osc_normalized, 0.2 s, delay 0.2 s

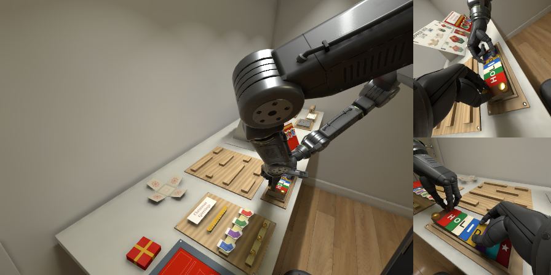R 320 -119 835, -8 64 -77, 99 16 2, 14, tips 14 20 104, 13 58 105, 5 36 62, -8 34 55, -17 33 50. L 337 -7 848, 1 -3 -100, -30 95 -3, 6, tips 16 -28 104, 20 -46 106, 6 -48 105, -8 -33 51, -18 -33 46. Base. Camera 236 597 1296, 49 -76 -42, -84 -55 2

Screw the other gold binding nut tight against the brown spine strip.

[0.000, 0.000, 0.000, 0.000, 0.000, 0.000, 0.55, 0.000, 0.000, 0.000, 0.000, 0.000, 0.000, 0.000, 0.000, 0.000, 0.000, 0.000, 0.000, 0.000, 0.000, 0.000, 0.000, 0.000, 0.000, 0.004, 0.002, -0.348, 1.00, 0.000, 0.000, 0.000, 0.000, 0.000, 0.000, 0.000, 0.000, 0.000, 0.000, 0.000, 0.000, 0.000, 0.000, 0.000, 0.000, 0.000, 0.000]
